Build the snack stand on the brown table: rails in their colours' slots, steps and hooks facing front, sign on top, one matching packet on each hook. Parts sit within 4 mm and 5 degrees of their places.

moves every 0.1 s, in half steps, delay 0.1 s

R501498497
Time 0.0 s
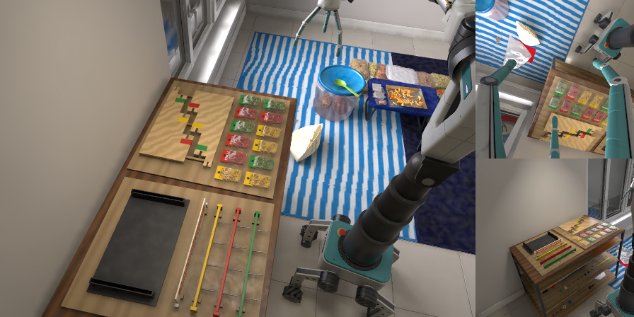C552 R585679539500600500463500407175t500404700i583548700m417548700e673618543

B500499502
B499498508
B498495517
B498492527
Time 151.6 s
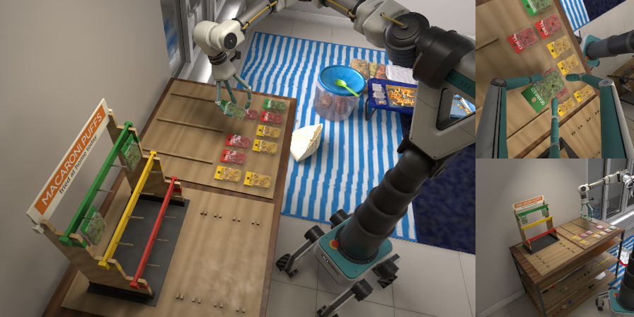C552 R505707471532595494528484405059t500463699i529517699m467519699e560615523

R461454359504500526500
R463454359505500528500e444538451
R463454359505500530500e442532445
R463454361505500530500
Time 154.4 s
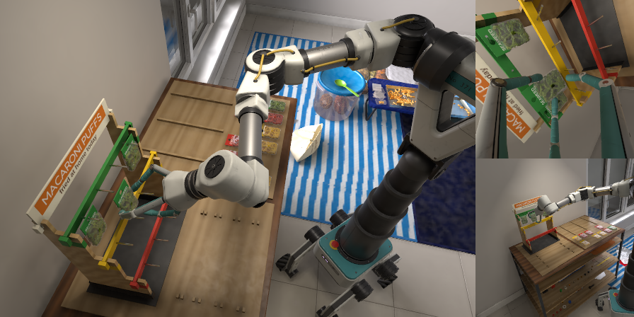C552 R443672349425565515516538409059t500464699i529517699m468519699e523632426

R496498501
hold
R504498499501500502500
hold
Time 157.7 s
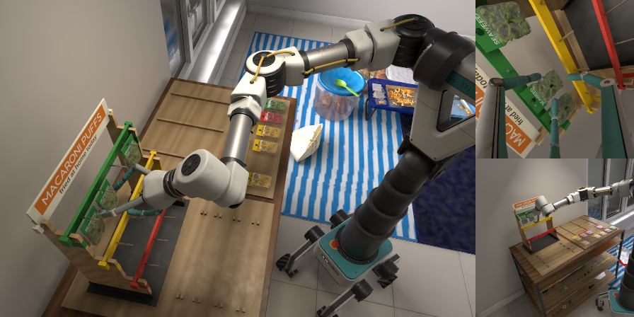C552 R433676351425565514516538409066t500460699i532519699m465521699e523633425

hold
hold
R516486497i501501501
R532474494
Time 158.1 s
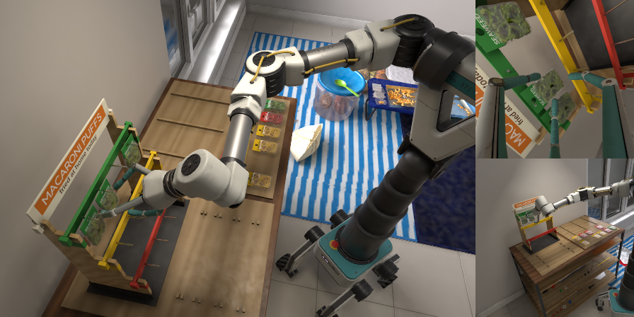C552 R433676351425565514516538409068t500459699i535520699m464521699e523633425

R559460487
R586452485499500498500
R613468485499500496500e497496509
R632490491499500492500t500497500i502501500m498501500e498504520
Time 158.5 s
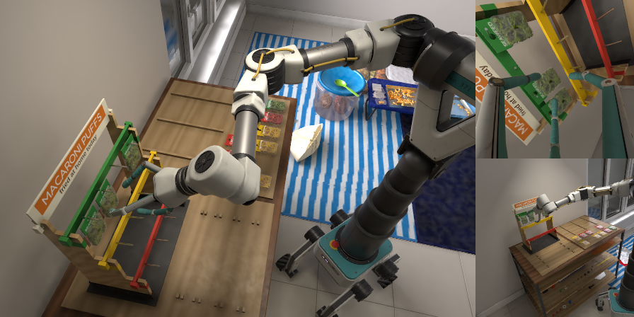C552 R441670349425565513517538409069t500459699i536521700m464521699e522632427

R638514516499502484500
R630526546496502474500i502501500m498501500
R612530581493502466500
R594532608493502460500
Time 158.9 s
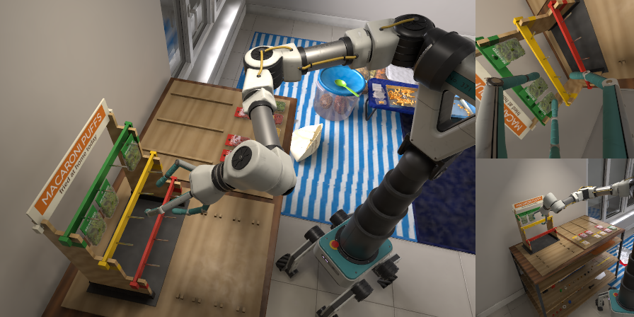C552 R462673352431571512520535408074t500457699i537522700m463522699e522633432

R577530627492502456500e501508632
R568530633492502454500e504484644
R563530637492502454500e512472654
R563530637492502454500
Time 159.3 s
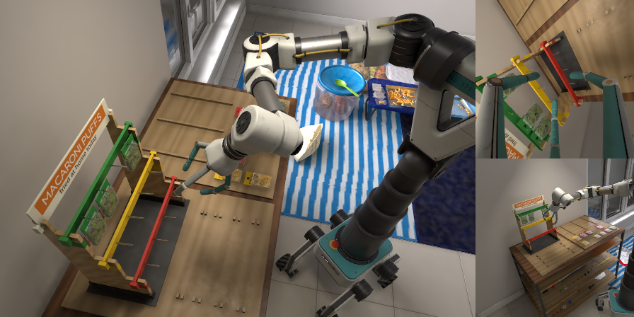C552 R475679371449585509526525407074t500457699i537522700m462522699e522635451

R565532637492502454500
R565532635492500456500
R565532635493500458500
R565532635493500458500
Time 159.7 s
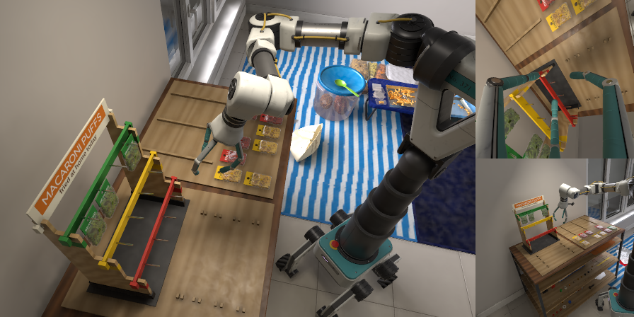C552 R486685392470595505530514406074t500456699i537522700m462522699e526632474

R565532637493502460500
R563534635492502463500
R565534635493502465500
R565534635493500465500
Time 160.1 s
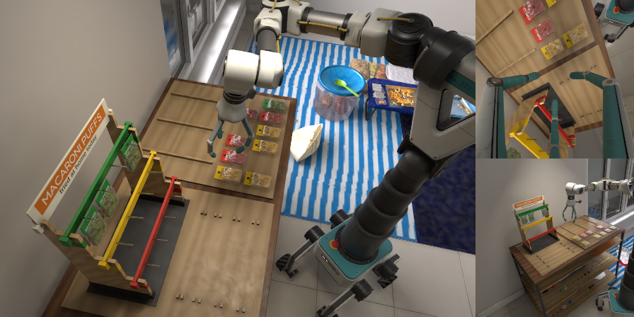C552 R497691414491600501532504405074t500456699i537522700m462522699e535629495

R565534635493500466500
R563536635493500466500
R563536637494500468500
R565534637495500470500
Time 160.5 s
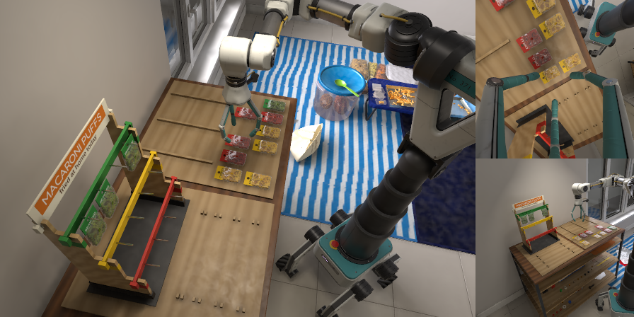C552 R508697435509600497531495405074t500456699i537522700m462522699e548623513

R565534637495502470500
R566536634495502472500
R565536635495502472500
R565536635496500474500
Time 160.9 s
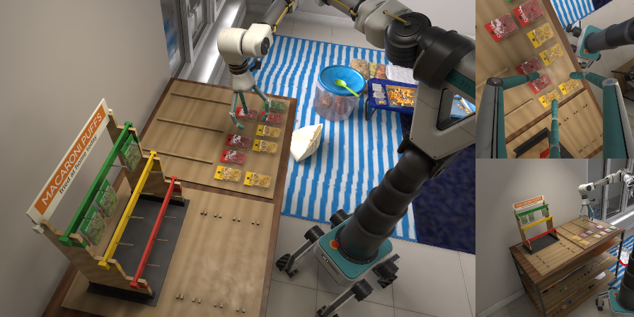C552 R518703456524597494529487405074t500456699i537522700m462522699e562614524

R565536637496500476500
R567536636497500478500e557464526
R567536636498500480500
R569538635498500480500
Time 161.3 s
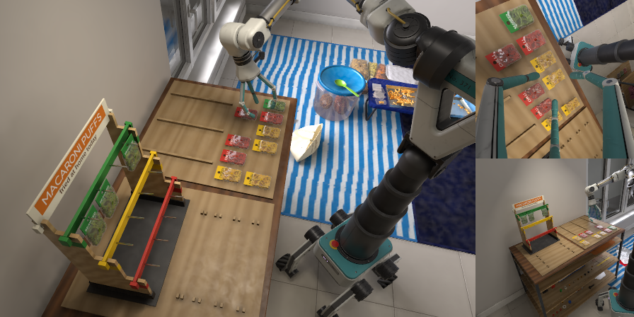C552 R529709477537592492527481406074t500456699i537522700m462522699e572606530

R568538633496500480500
R568538633496500482500
R566536634496500482500
R566540632499500484500
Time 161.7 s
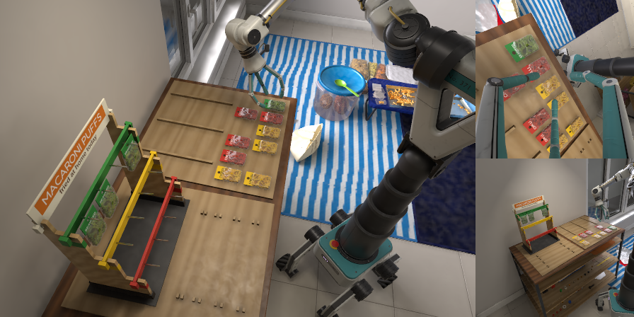C552 R540715498547588489524475406074t500456699i537522700m462522699e579601532

R561550623500500485500
R554566609500500487500
R544582585499500490500
R532592561
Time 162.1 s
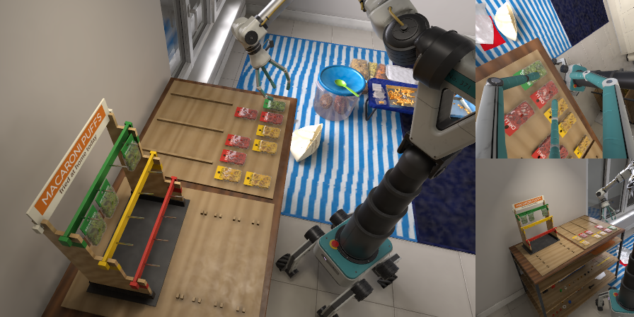C552 R549723517554583488522472406074t500456699i537522700m462522699e580600532

R520588536501498496500
R510572518
R506546506
hold
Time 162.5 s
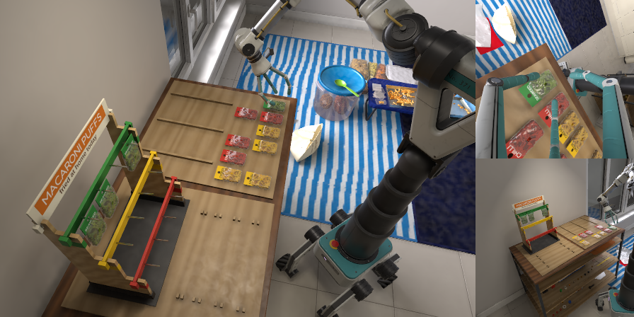C552 R552736524556582488521471407074t500456699i537522700m462522699e574606531

R504506499501500502500
hold
hold
R501496497
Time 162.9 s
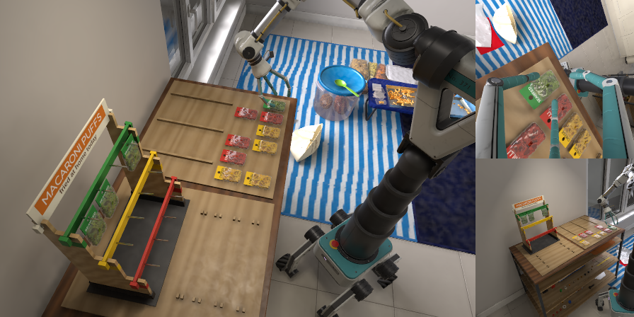C552 R553739524556582488522471407074t500456699i537522700m462522699e573608530

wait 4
R501498497
hold
hold
R501512497
R501526497t500502500i498499500m502499500
R501536497t500505500i496497500m504498500
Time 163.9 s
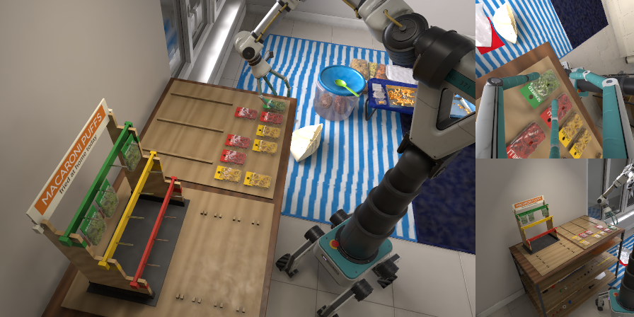C552 R552739523556582488522471407074t500457699i537522700m462522699e572608530

R501538497
R502528499500502500500t500505500i496497500m504497500
Rt500504500i495498500m504497500
Rt500504500m504497500
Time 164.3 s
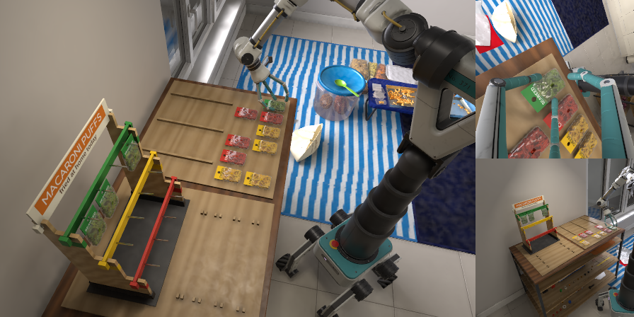C552 R552745523556582487521471407063t500462699i533519700m467520699e569611528

Rt500502500i497499499
hold
hold
R503482497m501497500
R501462497
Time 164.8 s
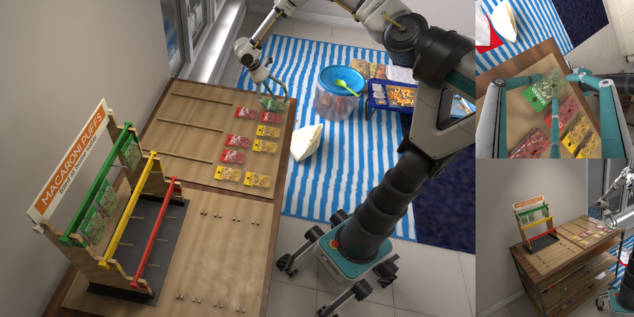C552 R552745523556582487521471407059t500463699i529517699m468520699e569612528

R500424494t500503499i498499500m503496499e535472516
R496394487501500502500
R486380463499500504500
R473382437501500508500
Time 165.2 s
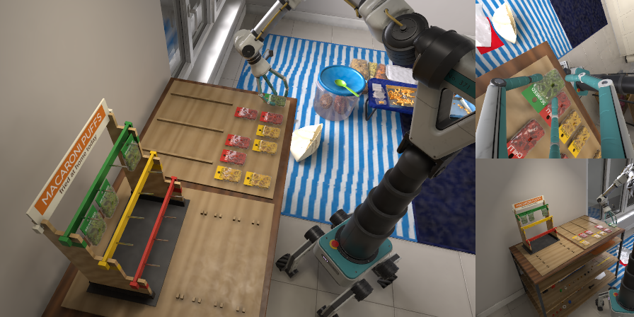C552 R551734522555582487521472406058t500463699i528516699m468519699e574607531

R456402409502500512500
R445422388502500514500
R439440377503500516500
R437450371504500518500
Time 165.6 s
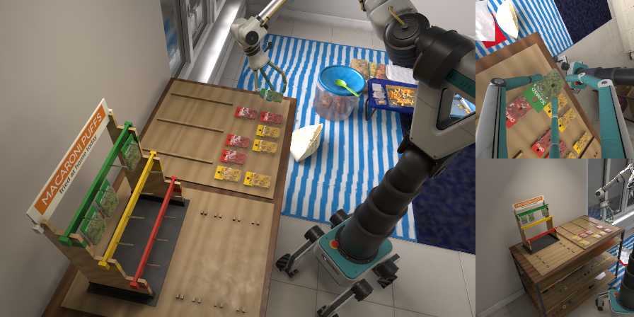C552 R544720509550586489523474406057t500463699i527516699m468519699e581601533

R437452369504500520500
R437452369505500522500
R439452369503500522500
R439454369503500522500
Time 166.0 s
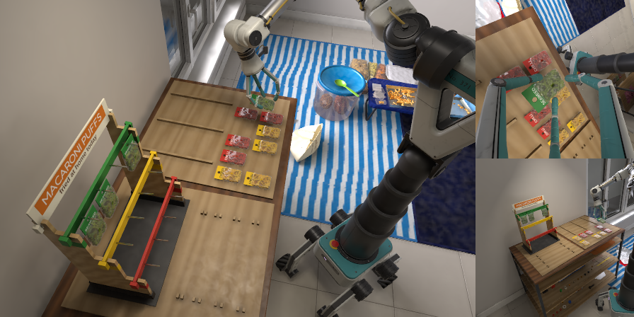C552 R534713489541591491526479406057t500463699i527516699m468519699e578602532

R439454369504500524500
R439454369504500526500
R439452369505500528500
R439452369505500528500
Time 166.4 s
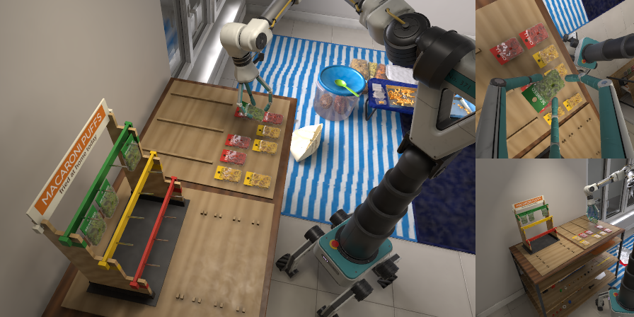C552 R523706469529596494528485405057t500463699i527516699m468519699e571607529

R441454368505500530500
R441454368505498530500
R441454370506498532500
R441454370505500534500
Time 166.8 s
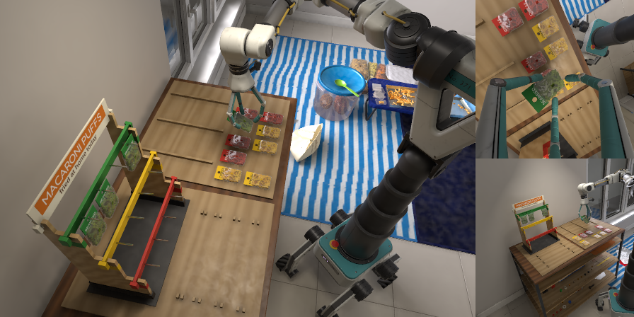C552 R512700449513599497531493405057t500463699i527516699m468519699e560615523

R443454369505500536500e419550425
R442454367505500536500
R443454369508500537500
R443454369508500537500
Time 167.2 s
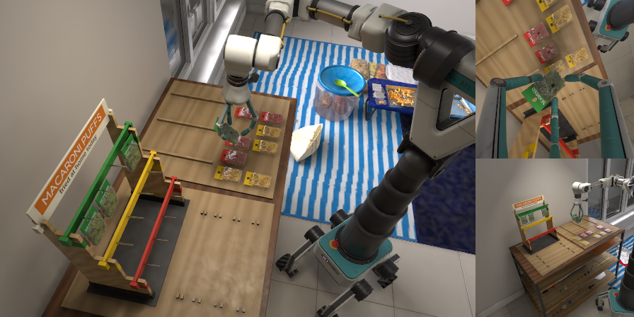C552 R501693429495600500531502405057t500463699i527516699m468519699e547624512

R443456369508500539500
R443456369507498542500
R443458369508498544500
R445458369508498544500
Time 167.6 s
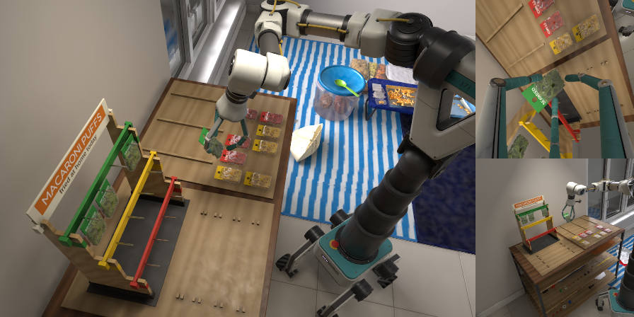C552 R490686408474597505530513406057t500463699i527516699m468519699e534631494

R445458369508500546500e449520369
R445458369508500546500
R443458369509500548500
R442460372509498548500
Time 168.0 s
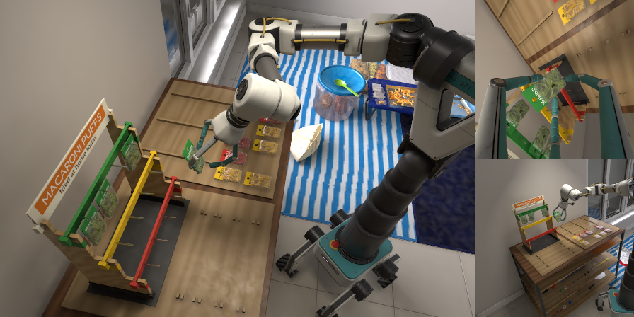C552 R479680388453588509526524406057t500463699i527516699m468519699e526635473

R436464380509498548500
R430468394508498544500
R420476421508498537500
R411486451505498528500
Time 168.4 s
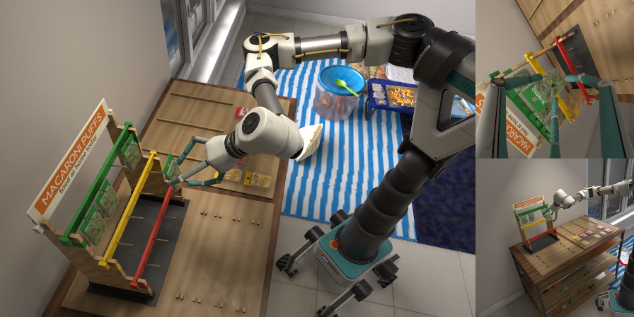C552 R467674370433573513520534408057t500463699i527516699m468519699e522636452

R407494480504498520500
R410500500502500512500e498490494
R423502508501500508500
R438502510
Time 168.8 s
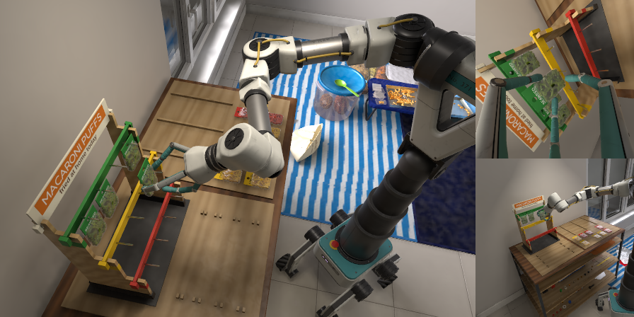C552 R452673366426566514516538409057t500464699i527516699m468519699e521636445

R463500508
hold
hold
R502496499501498502500
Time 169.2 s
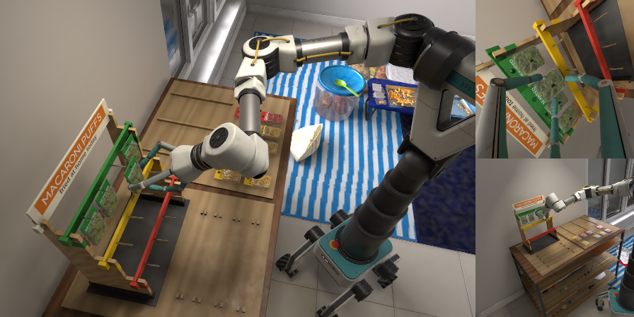C552 R445673367425565514516538409057t500464699i527516699m468519699e521635445

hold
hold
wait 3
R506496500
hold
